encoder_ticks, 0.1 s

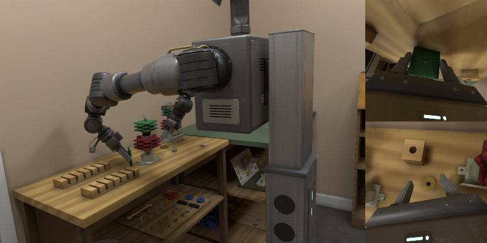R joints 90 44 -115 111 -39 -32 -54, 587 -242 58, 54 19 -82, 33 -95 0, 68. L joints 85 1 -116 41 -63 53 8, 577 40 41, -38 -47 -79, 77 -63 0, 71. Torso joints 720. Base. Camera -313 910 418, 55 -82 -19, -84 -55 -6
3071,2551,745,3308,1607,1684,1430,68,3011,2062,727,2517,1333,2650,2140,71,720,0,0,2048

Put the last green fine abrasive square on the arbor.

3071,2551,745,3308,1607,1684,1430,68,3019,2066,728,2523,1328,2653,2139,71,720,0,0,2048
